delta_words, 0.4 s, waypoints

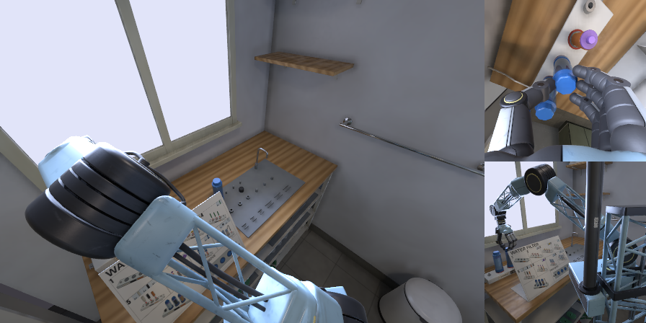R -474 618 451, 9 100 -2, 96 -9 -27, 38, tips 0 -30 175, 30 21 177, 0 31 179, -30 20 177. Base. Camera 1637, 0 64 77, 100 0 0

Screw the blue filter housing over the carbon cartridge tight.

R right 1 near 1 ccw 27 open 17t500490500i500512501m500506500r500513501 B500500500
